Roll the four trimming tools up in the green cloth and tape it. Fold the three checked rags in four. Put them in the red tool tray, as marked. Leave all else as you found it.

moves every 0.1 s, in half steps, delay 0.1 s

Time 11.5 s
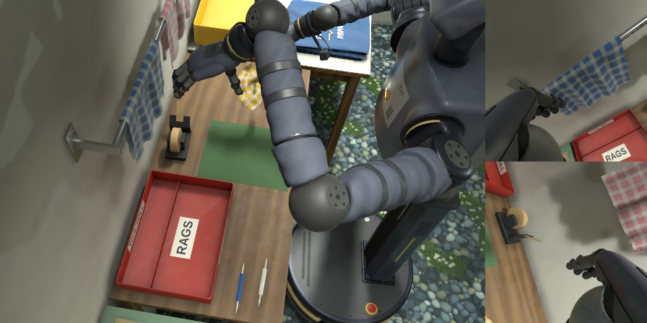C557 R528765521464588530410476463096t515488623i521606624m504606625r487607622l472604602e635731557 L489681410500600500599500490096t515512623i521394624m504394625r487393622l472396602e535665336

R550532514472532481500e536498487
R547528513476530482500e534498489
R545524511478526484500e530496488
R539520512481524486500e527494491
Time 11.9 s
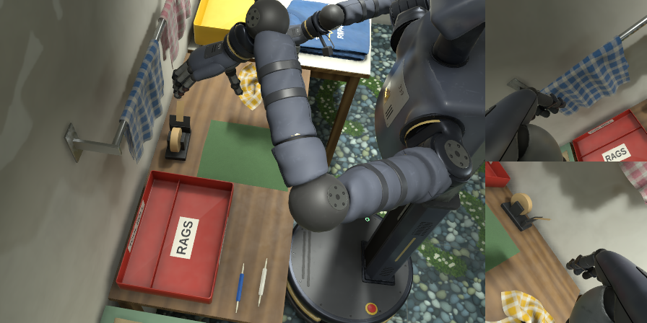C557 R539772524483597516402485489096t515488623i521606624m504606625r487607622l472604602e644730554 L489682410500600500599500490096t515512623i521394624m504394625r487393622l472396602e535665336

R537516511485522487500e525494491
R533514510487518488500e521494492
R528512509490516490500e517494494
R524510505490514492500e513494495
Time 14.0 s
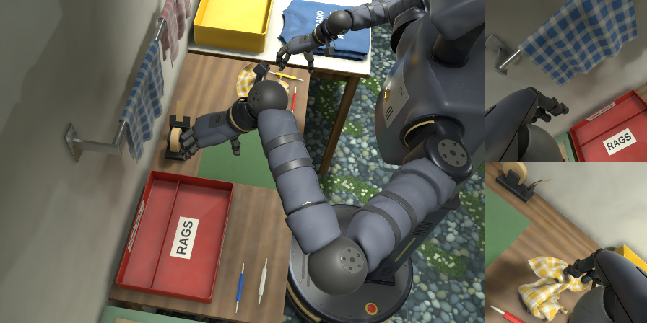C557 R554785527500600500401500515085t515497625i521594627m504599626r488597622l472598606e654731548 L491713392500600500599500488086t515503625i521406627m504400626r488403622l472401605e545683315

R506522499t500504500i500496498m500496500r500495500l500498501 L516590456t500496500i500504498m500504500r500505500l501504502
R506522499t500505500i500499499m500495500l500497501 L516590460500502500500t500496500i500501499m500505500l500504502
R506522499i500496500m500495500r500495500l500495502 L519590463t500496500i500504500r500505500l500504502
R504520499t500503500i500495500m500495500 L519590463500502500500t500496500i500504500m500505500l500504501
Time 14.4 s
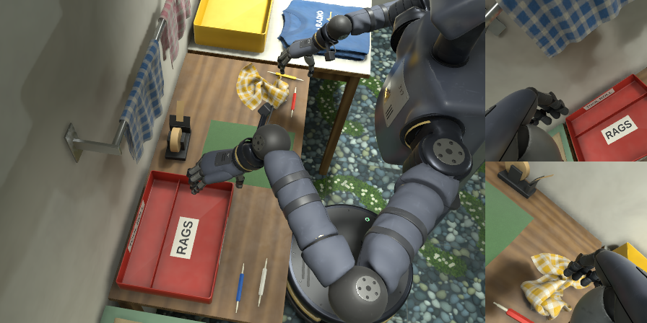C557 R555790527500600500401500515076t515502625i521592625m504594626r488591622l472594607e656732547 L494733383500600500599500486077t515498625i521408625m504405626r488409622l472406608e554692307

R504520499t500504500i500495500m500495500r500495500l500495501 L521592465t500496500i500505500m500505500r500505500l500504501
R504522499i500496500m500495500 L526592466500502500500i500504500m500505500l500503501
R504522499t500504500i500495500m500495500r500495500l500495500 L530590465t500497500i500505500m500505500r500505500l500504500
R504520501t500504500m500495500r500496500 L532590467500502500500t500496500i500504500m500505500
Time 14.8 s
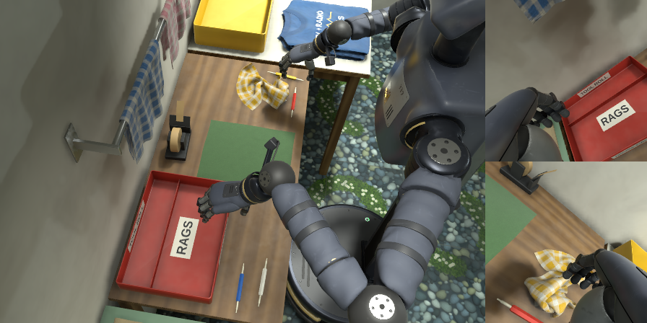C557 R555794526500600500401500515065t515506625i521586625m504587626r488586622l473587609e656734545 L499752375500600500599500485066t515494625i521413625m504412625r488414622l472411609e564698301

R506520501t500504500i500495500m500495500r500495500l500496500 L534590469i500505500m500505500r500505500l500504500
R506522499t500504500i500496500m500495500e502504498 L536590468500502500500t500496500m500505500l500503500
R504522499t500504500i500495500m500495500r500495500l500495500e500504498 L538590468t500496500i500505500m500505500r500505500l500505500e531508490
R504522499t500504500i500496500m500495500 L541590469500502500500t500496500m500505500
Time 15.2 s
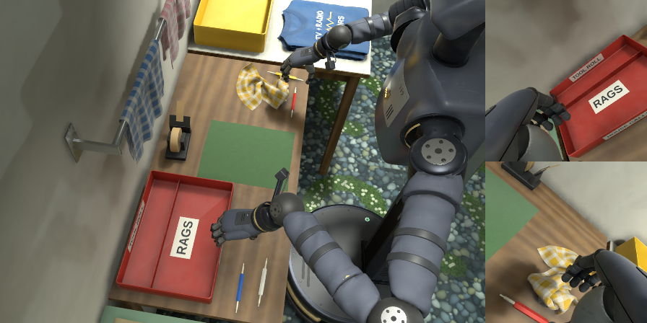C557 R557800526500600500401500515054t515512625i521580625m504580626r488580622l472582609e657735543 L507774368500600500599500483055t515489625i521420625m504419626r488420622l473417609e573703297

R504520501t500504500i500495500m500495500r500495500l500495500 L543590473t500496500i500505500m500505500r500505500l500505500
R504522499t500504500m500496500r500496500 L548592474500502500500t500496500m500504500l500503500
R504522499t500504500i500495500m500495500r500495500l500496500 L548590474t500496500i500505500m500505500r500504500l500504500
R504518499t500504500 L544580477500502500500t500496500
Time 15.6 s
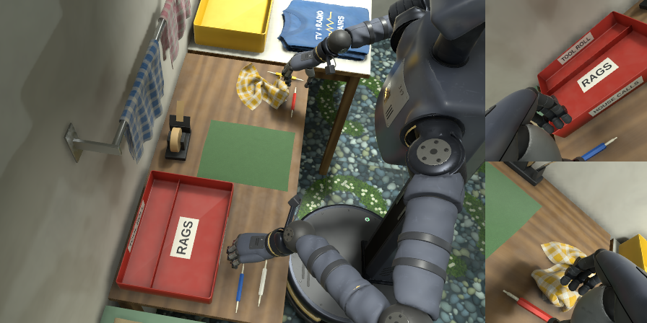C557 R557804526500600500401500515044t515516625i521575625m504575626r488575622l472577609e658737542 L516791362500600500598500482046t515485625i521424625m504424626r488424622l473422609e576705296

R504516499t500505500l500497500 L540568484t500495500r500502500l500502500
R504512501i500498500 L529548490t500496499i500502499m500502499
R502508502t500512498i500493499m500496499l500499500 L519530492t500487498i500507499m500504499
Rt500504499i500498499m500498499 L509514496t499499500i501500500m499500500
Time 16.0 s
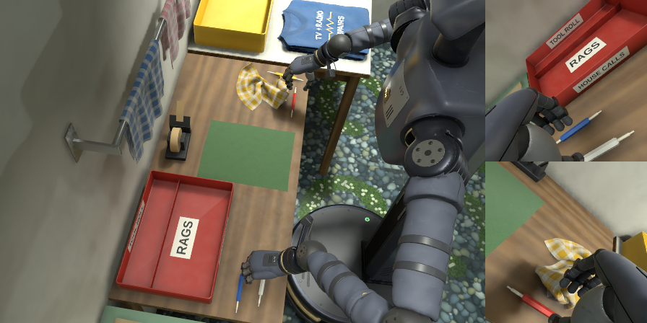C557 R558807526500600500401500515035t515521625i521571625m504571626r488572622l472573609e658738541 L524806358500600500598500481037t516480624i521428625m504428625r488427622l472425609e578709296

Rt500499500i500502500m500501500 Li500498501m500499501
Lt500505501
Lm500499500
hold
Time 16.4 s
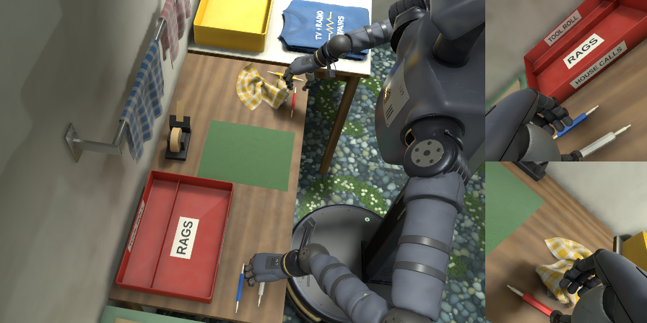C557 R558808526500600500401500515032t515524624i521570625m504571625r488572622l472573609e658738540 L525808358500600500598500481035t515478624i521428626m504428626r488427622l472425609e578710296

hold
R500506500500502498500m500499500r500499500 L500506502m500501500r500501500l500501500
R500514500m499500500r500498500l500499500 L500514502t500498500i500501500r500502500l500502500
R498526498t500505500i500498500m500499500 L499526504m500502500
R498536498t500502500m500498500r500498500l500498500 L499536504500502500500t500499500m500501500r500502500l500502500
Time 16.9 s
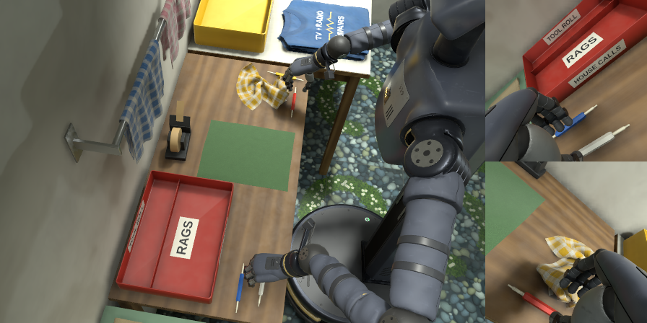C557 R558809526501600500401501516033t515523624i521571625m504571625r488571622l472573609e658739540 L525810358500600500598500481034t515478625i521429626m504429625r488429622l472426609e577711297

R498542498t500508498i500496499m500497499 L501542504t500495499i500504499m500502499e478520513
R498544498500502502500t499500500i500498500m500498500r500498500l500498500 L503544505t500498500i500503500m500502500r500502500l500502500
R500542498t500505499i500498500m500499500 L499542506t500493499i500504500m500502500
R500540498t500498501i500500501m500499501 L501540504t499500500i500501500
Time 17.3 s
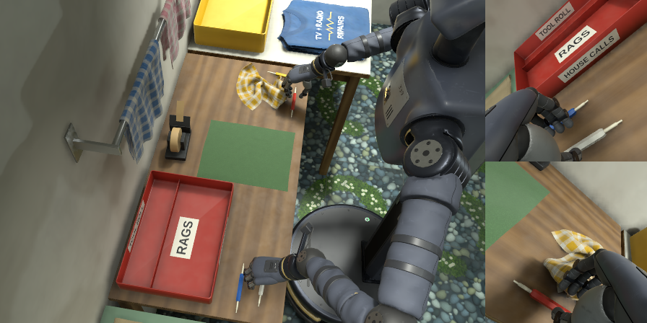C557 R557819526500600500401500517025t515528624i521568625m504568625r488569622l472571609e657744537 L525819359500600500598500480028t515474624i521432625m504431625r488431621l472428609e573715299

R500530500t500504500i500498500m500499500r500495500l500495500 L501528504t500501500m500501500l500501500
R498518500t500497501i501500500r499500500l500499500 L503518504
R500508500r500501500 L500508500
Ri500501500 L500504500
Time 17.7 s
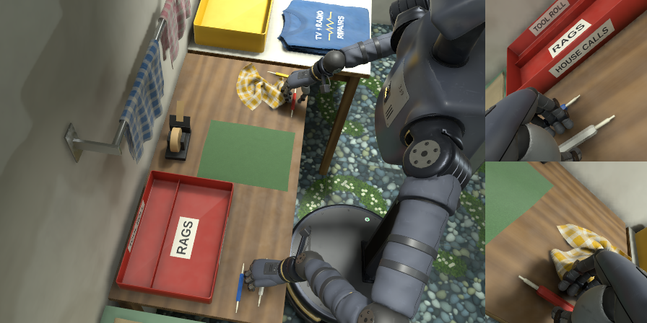C557 R557824526500600500401500517023t515528624i521567625m504567625r487566622l472568609e656747534 L525824360500600500598500480027t515474624i521433625m504432625r488431621l472429609e572720301

Rr500501500
R500500500
hold
R500502500 L500502500
R500504500
R500504500 L500504500
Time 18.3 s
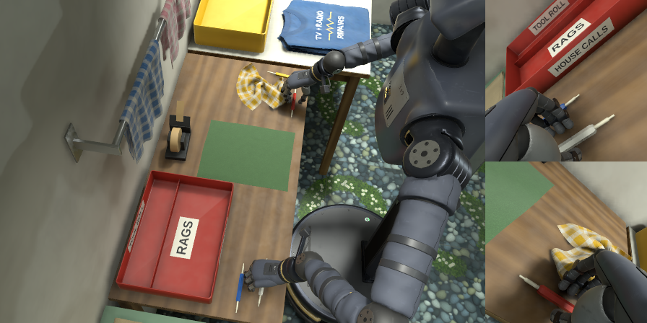C557 R557824526500600500401500517026t515526625i521567625m504567625r487568622l472569609e656747534 L525825360500600500598500480027t515474624i521433625m504432625r488431621l472430609e571720301

R500504500 L500504500
R500504500 L500504500
R500504500 L500504500
R500504500 L500504500
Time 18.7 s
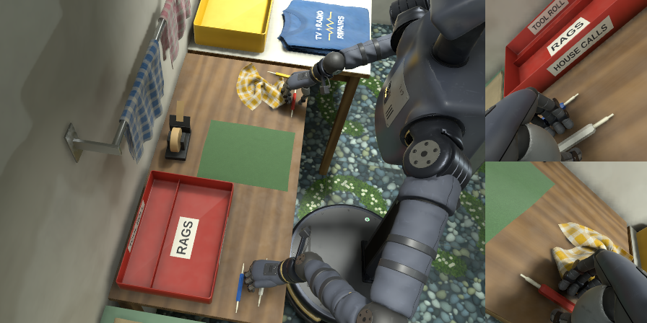C557 R557825526500600500401500517026t515526625i521567625m504567625r487568622l472569609e656748533 L525825360500600500598500480027t515474624i521433625m504432625r488431621l472430609e571721302

R500504500 L500504500
R500504500 L500504500
R500504500 L500504500
R500506500 L500504500
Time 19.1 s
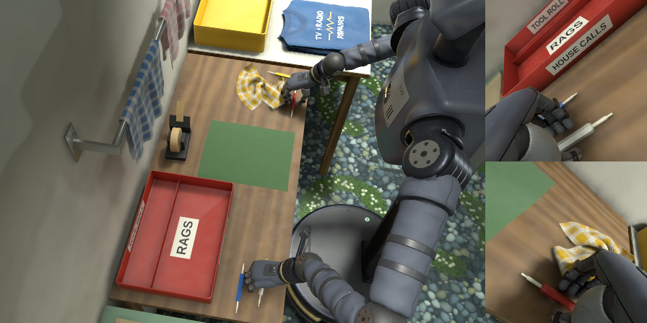C557 R557826526500600500401500517026t515526625i521567625m504567625r487568622l472569609e655748533 L525827360500600500598500480027t515474624i521433625m504432625r488431621l472430609e571722302

L500504500
R500504500 L500506500
R500504500
R500500500 L500500500
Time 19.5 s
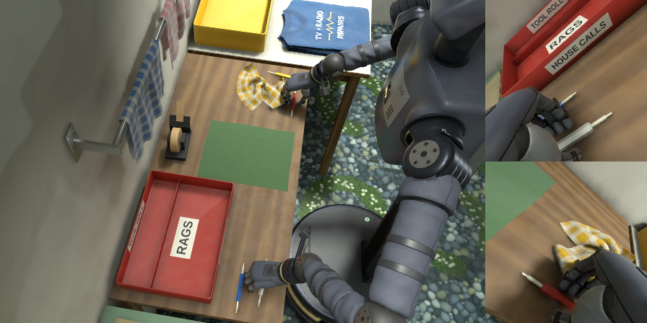C557 R557827526500600500401500517026t515526625i521567625m504567625r487568622l472569609e655749533 L525827360500600500598500480027t515474624i521433625m504432625r488431621l472430609e571722302

L500500500i501499500
hold
Li500499500
hold
Rm500501501
Rt500503500i500498500m500498501r500497500l500497500 Lt500498500i500502500m500502500r500502500l500503500
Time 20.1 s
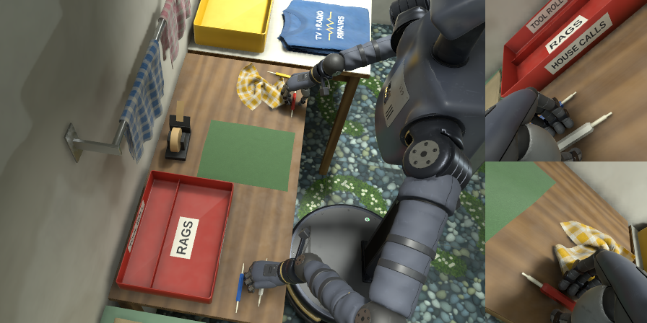C557 R557827526500600500401500517026t515526625i521567625m504567625r487568622l472569609e655749533 L525827360500600500598500480028t515474624i521432625m504432625r488431621l472430609e571722302

Rt500506500i500496500m500495500r500495500l500495500 Lt500496500i500504500m500505500r500505500l500505500
R500500502500502498500i500496500m500494500r500495500l500495500 Ll500505500
Rt500505500i500496500m500494499r500495500l501495500 L500498500t500496500i500504500m500505500r500505500l500505500
Rt500505500i500496500m500494500r500495500l501495500 Lt500496500i500504500m500505500r500505500l500505500
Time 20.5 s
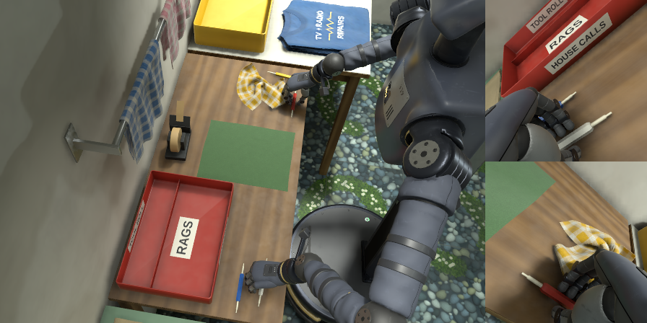C557 R558827526501600500402501518017t515531625i521563625m504562626r487563622l472564609e655749533 L525827360500600500598500480020t515471624i521435625m504437625r488436621l472435609e571722302

Rt500505500i500495500m500495500r500495500l500495500 L500500500i500504500m500505500r500505500l500505500
Rt500503500i500495500m500499500r500495500l500495500 Lt500496500i500504500m500505500r500505500l501505500
R500502500t500500499i500495500m500500499r500495500l500495500 Lt500496500i500504500m500505500r500505500l501505500
Rt500505498i500499499m500497499r500495500l500496500 Lt500501500i500504500m500500499r500505500l500505500
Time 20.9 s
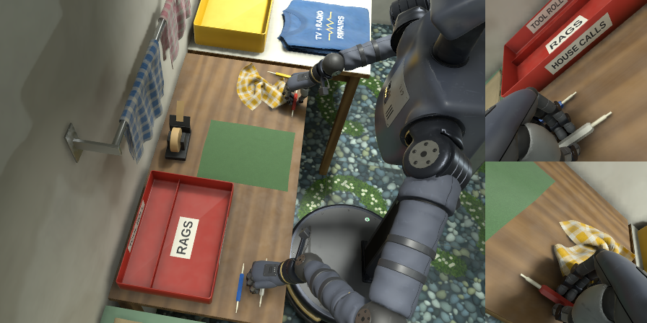C557 R557827526501600500402501518011t515533625i521558626m504559626r487557622l472557609e655749533 L525827360500600500598500480011t515467625i521441625m504442626r488443622l473442609e571722302

Rt500510497i500497498m500496499r500498499 Li500505500m500499500r500505500l500505500
Rt501514496i500496498m500496499r500497499 Lt500495499i500501500m500502500l500503500
Lt500489498i500501499m500504500
Rr501498499 Lt501486496i500502498m500505498
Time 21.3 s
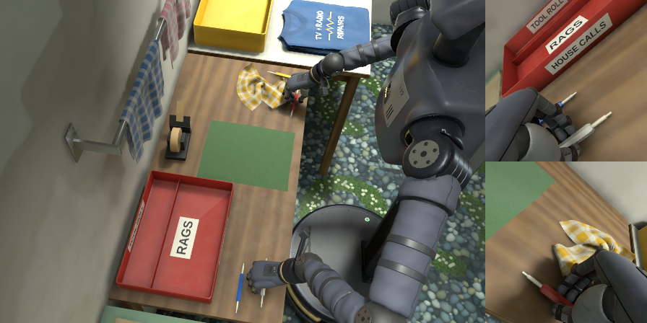C557 R557827526501600500402501518009t516534624i521559625m504558625r487555622l472555609e655749533 L525827360500600500598500480011t516468625i521443626m504443626r488446622l472446609e571722302

Li500504498m500503498
Lt500489497i500507498m500504498r500502499l500501500
R500500500 L500500500
R500494500 L500494500
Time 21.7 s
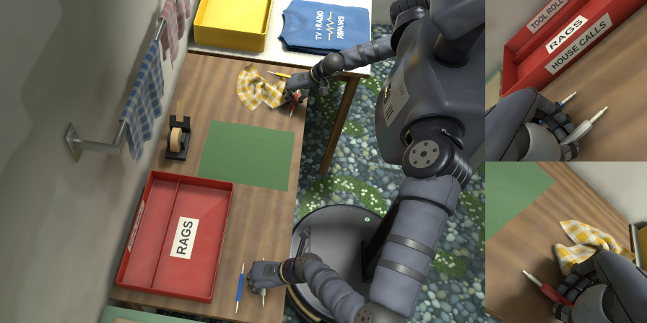C557 R557827526501600500402501518009t516535624i521559625m504558625r488555621l472555609e655749533 L525827360500600500598500480009t516466624i521441625m503444625r488447622l472447609e571722302

R500486498 L500484500t499489497
R499470496 L500470502
R501458494 L501460504
R499460486500498500500 L500458510500502500500
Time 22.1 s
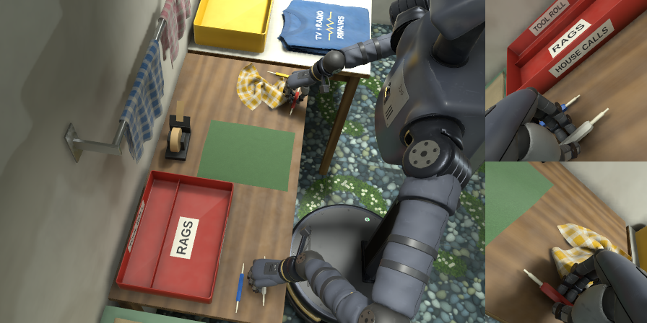C557 R557823525501600500402501518009t516535624i521559625m504558625r488555621l472555609e656748534 L525823360500600500598500480009t516466625i521442625m503444625r488447622l472447609e572720301

R493468475 L498462513
R485476458500496500500 L497468517500502500500
R481480445500496500500 L496474521500502500500
R476482433500496500500 L495478526500504500500
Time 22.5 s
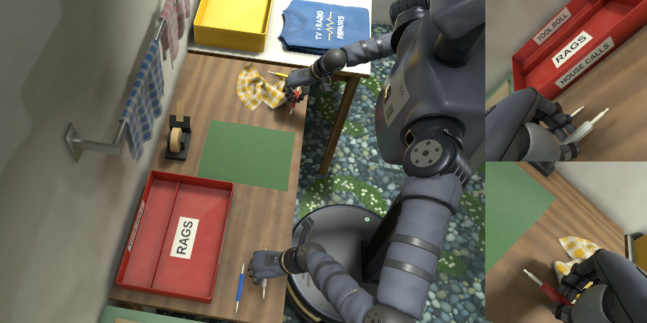C557 R555816517501600500401501515009t516535624i521559625m504558625r488555621l472555609e655749532 L525814364500600500598500479009t516466625i521442625m503444625r488447622l472447609e573716300

R473484426498496500500 L495480527
R470488422498494500500 L496482529500502500500
R468492423 L494484530500502500500
R469494427500496500500 L494484530500504500500
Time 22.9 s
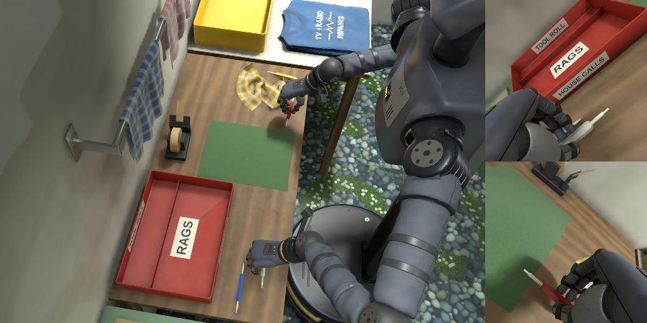C557 R550813503501600500401501512009t516535624i521559625m504558625r488555621l472555609e651756526 L524811369500600500597500477009t516466625i521442625m503444625r488447622l472447609e571716300

R468498433500496500500 L496486529
R465500436 L497486527500504500500e480500510
R458504435500498500500 L495486527502504500500
R452508436 L495488527500504500500
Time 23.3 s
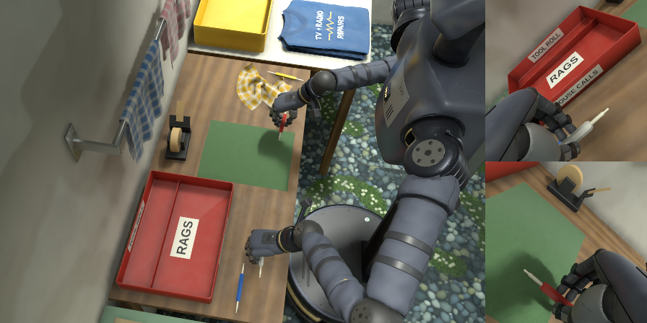C557 R541813487501600500401501510009t516535624i521559625m504558625r488555621l472555609e640768514 L523807376500600500597500474009t516466625i521442625m503444625r488447622l472447609e566717303

R448510437500498500500 L496490529500506500500
R451514439 L496490529500506500500t498489497
R454516442500496502500 L495490527500504500500
R461518451 L496490529500504500500
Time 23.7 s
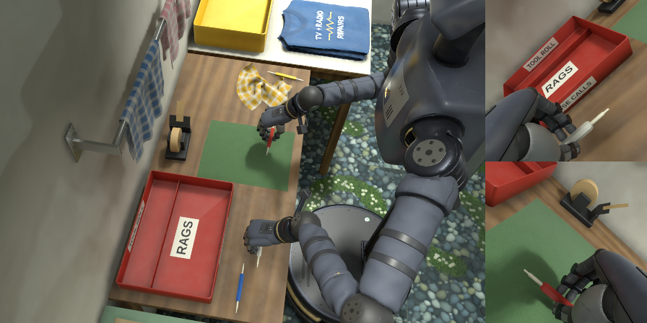C557 R532815475501600500400501509009t516535624i521559625m504558625r488555621l472555609e632773505 L522806381500600500596500471009t516467625i521442625m503444625r488447622l472447609e564718305

R469522459 L494492530500506500500
R482528471498500500500e474504495 L496494529
R494534481e479498518 L495494526
R499532494e488498519 L498494519
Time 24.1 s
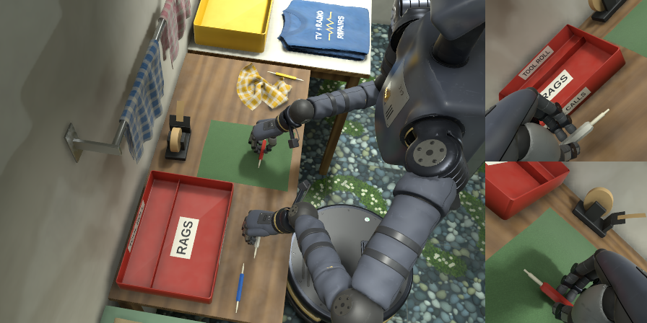C557 R526822467500600500400500508009t516535624i521559625m504558625r488555621l472555609e623775501 L521804388500600500595500468009t515467625i521442625m503444625r488447622l472447609e559720308

R502524498 L498496513
R502512500
R502504498
hold
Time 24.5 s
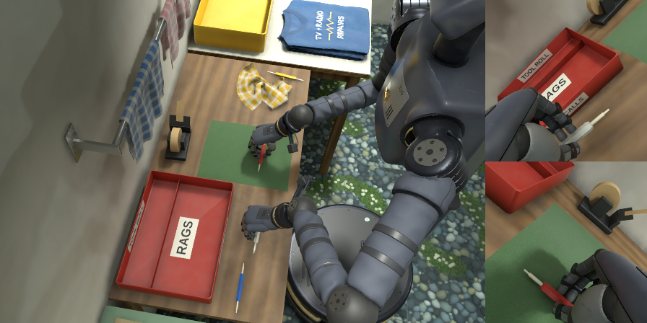C557 R526825466500600500400500508009t516535624i521559625m504558625r488555621l472555609e623775502 L521803390500600500595500468009t515467625i521442625m503444625r488447622l472447609e558721309

hold
R500502502500498500500
R500506502500496500500
R500508500500494500500
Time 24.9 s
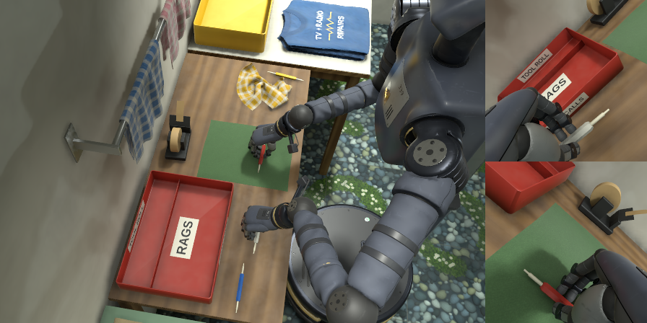C557 R526826466500600499400500507009t516535624i521559625m504558625r488555621l472555609e623775502 L521803390500600500595500468009t515467625i521442625m503444625r488447622l472447609e558721309

R500506500
R500504500500498500500
hold
hold
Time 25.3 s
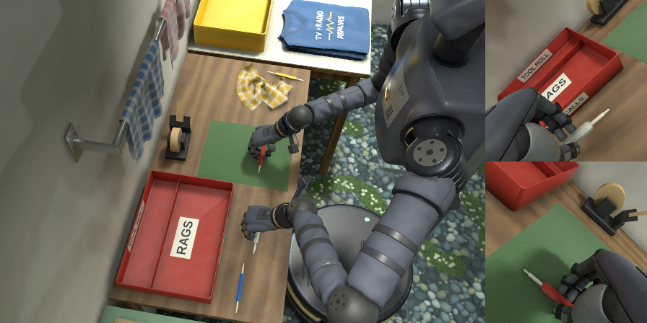C557 R526827466500600500400500504009t516535624i521559625m504558625r488554621l472555609e623775503 L521803390500600500595500468009t515467625i521442625m503444625r488447622l472447609e558721309

Rt500509498i500496499r500499500
Rt500503500i500499500m500499500r500499500
Rt500499500i500501500m500501500r500501500l500501500
Rt500498500i500502500m500502500r500503500l500503500
Rt500497500i500503500m500504500r500504500l500504500
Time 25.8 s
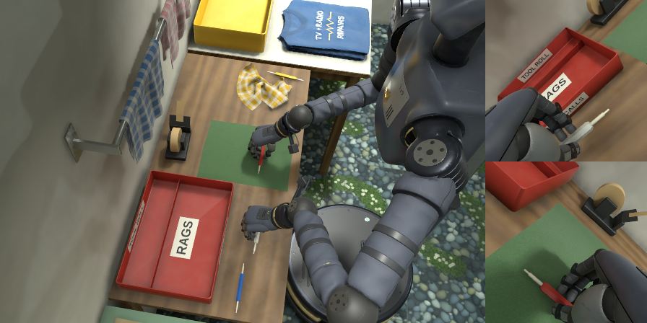C557 R526827466500600500400500505010t516534625i521560626m504558626r488554621l472555609e623775503 L521803390500600500595500468009t515467625i521442625m503444625r488447622l472447609e558721309

Rt500496500i500504500m500505500r500505500l500505500
Rt499496500m500505500r500508500l500509500
Rl500508500
Rl500506500
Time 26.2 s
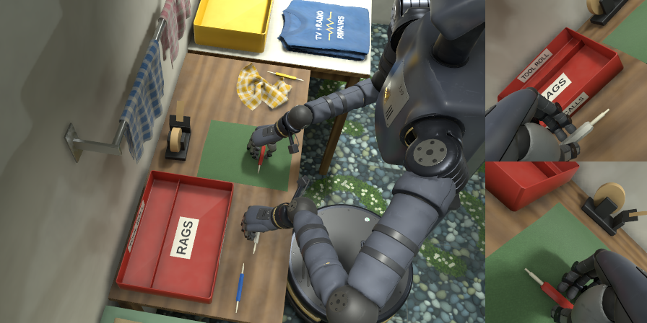C557 R526827466500600500400500505020t516529625i521564626m504564626r488562621l472563609e623775503 L521803390500600500595500468009t515467625i521442625m503444625r488447622l472447609e558721309

hold
hold
hold
hold
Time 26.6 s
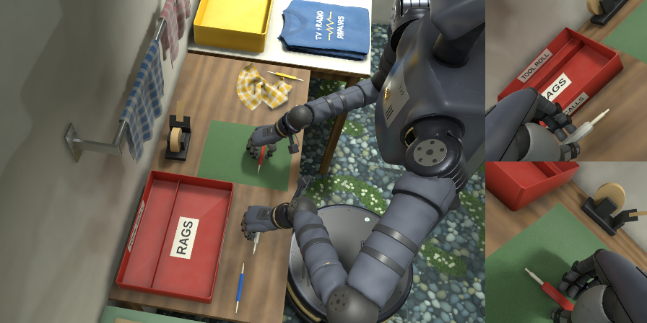C557 R526827466500600500400500505021t516529625i521565626m504565626r488565621l472567609e623775503 L521803390500600500595500468009t515467625i521442625m503444625r488447622l472447609e558721309

hold
R500490500 L500500502
R500480502i500501500m500501500r500501500l500501500 Lt498488496i499506498m501503499
R501464504 L499500506
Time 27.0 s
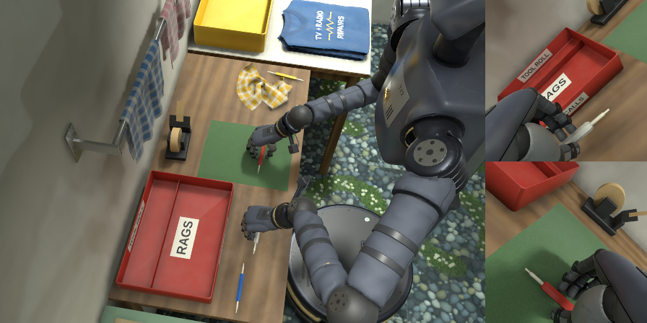C557 R526826466500600499400500505021t516529625i521565626m504565626r488565621l472567609e623775503 L521803390500600500595500468009t515467625i521442625m503444625r488447622l472447609e558721309

R501452506500498500500r500501500 L498500513500498500500
R501452514500490500500 L500500522
R503458524502482500500 L500502531
R508464537500478500500 L499502543
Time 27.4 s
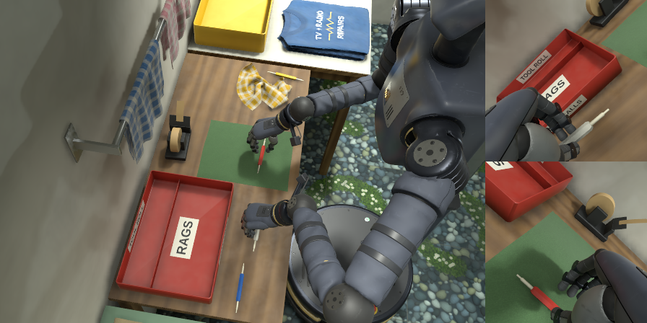C557 R526817468500600500400500502022t515528625i521566626m504566626r488566621l472568609e622774506 L521803392500600500595500469009t515466625i521442625m504444626r488447622l472447609e556723311

R513468553500476500500t500499500m500501500r500501500 L499504553e465522540
R515472566500476498500 L499504564e459526551
R517474574500476498500 L498506572e461530557
R519476582498476500500 L499508576e464534564
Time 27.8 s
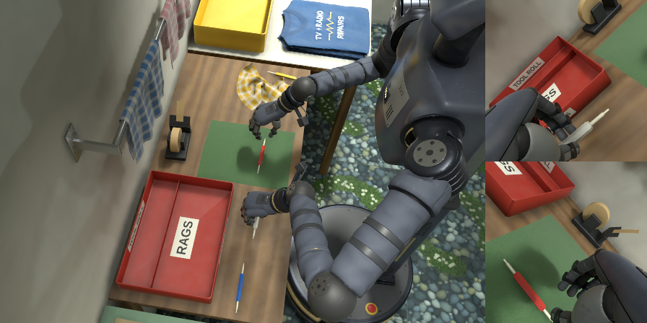C557 R529810478500600500401500485023t515528625i521566626m504566626r488567621l472568609e623769522 L520804403500600500595500469009t515466625i521442625m504444626r488447622l472447609e550727319

R521478585498476500500i500501500l500501500 L499508578e467534568
R524482587500476500500 L499508578e469532570
R524486587500476500500 L499508578e472528571
R523490585500476500500 L499510574
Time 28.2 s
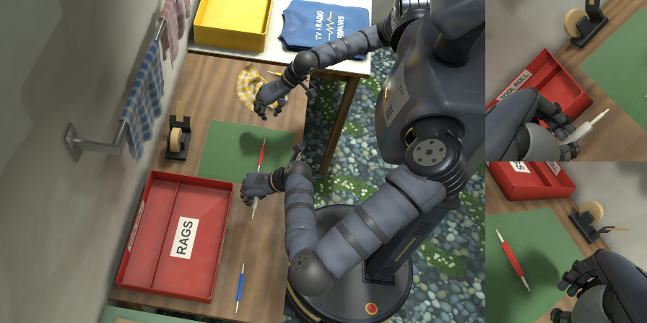C557 R533806496500600500406500467024t515528625i521566626m504566626r488567621l472569609e626753543 L520806419500600500595500469009t515466625i521442625m504444626r488447622l472447609e542735333

R522494579500476498500 L498510570
R521498573500474498500 L499510564
R522500567498470500500 L499510557
R521502565498468500500 L499512555e491514555
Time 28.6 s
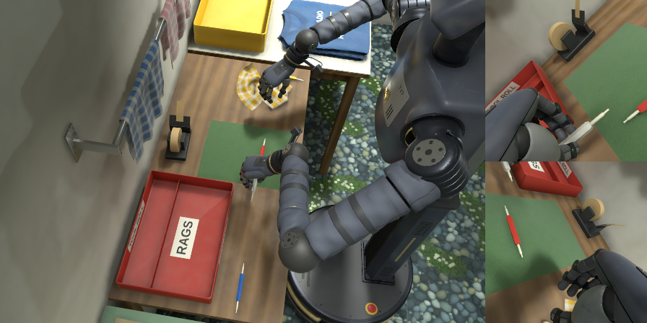C557 R538804513501600500413501450024t515528625i521567626m504567626r488567621l472569609e627732558 L520808434500600500595500469009t515466625i521442625m504444626r488447622l472447609e539740348

R521502565500468500500 L499512555e491512555
R521504565500468500500 L499514553e495512554
R525506562500468498500t500499500m500501500r500501500 L500516551
R525508562500466498500 L500516551
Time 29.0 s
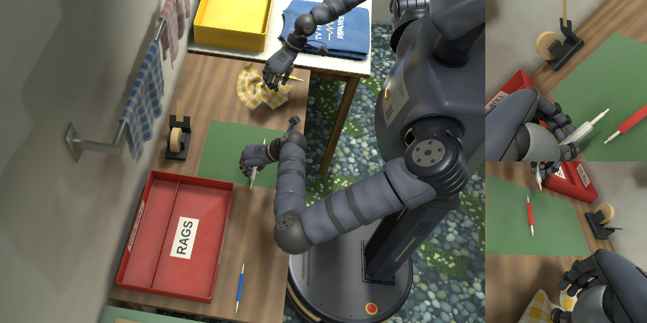C557 R542805527500600500427500432024t515528625i521567626m504567626r488567621l472569609e624717565 L519811446500600500595500469009t515466625i521442625m504444626r488447622l472447609e537743360

R524508560500466500500 L500516551
R526512560498466500500 L500518549
R526514560498466500500 L500518549
R524516560500466500500 L497520547e506506550
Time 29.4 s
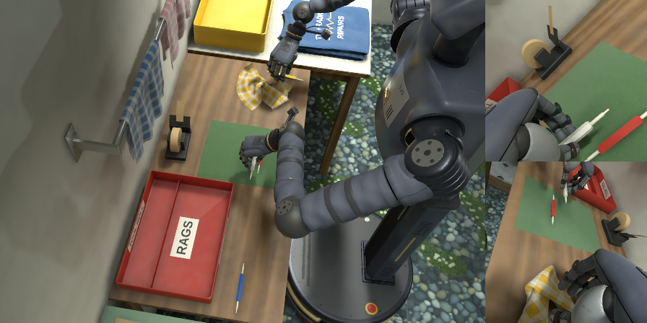C557 R549807542501600499448500414025t515527625i521567626m504567626r488568622l472569609e625719564 L519815458500600500595500469009t515466625i521442625m504444626r488447622l472447609e539747373

R526518558500468500500 L499520545e506504548
R523520552502470500500 L500518539
R521520545502474500500 L500518533
R515514532500482500500 L498512523
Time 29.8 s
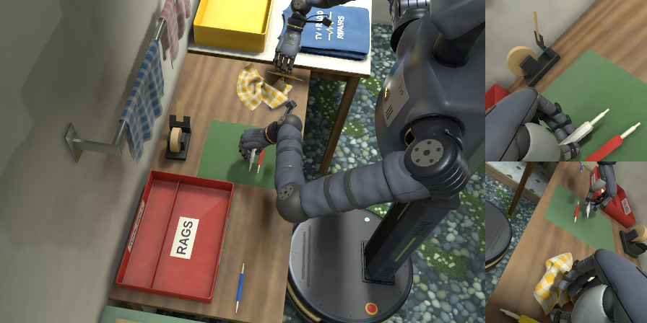C557 R553811553500600499467499406025t515527625i521567626m504567626r488568622l472569609e624724562 L519819467500600500595500469009t515466625i521442625m504444626r488447622l472447609e540748381

R510510518500488500500 L499506515
R506504507
R502500502 Lt500488496m500503499
hold
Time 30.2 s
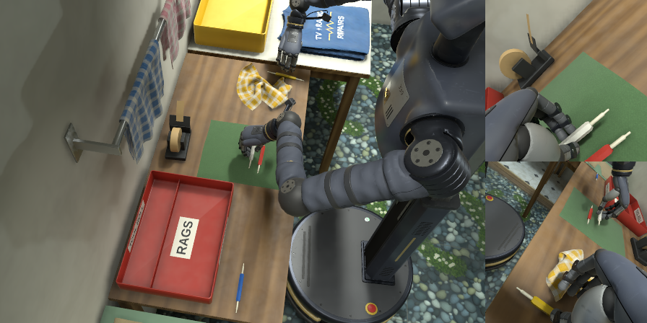C557 R555813558500600499476499403025t515527625i521567626m504567626r488568622l472569609e622727561 L519821470500600500595500469009t515466625i521442625m504444626r488447622l472447609e541749384

L500500500
hold
R500504500 L500502500
R500508500 L500504500
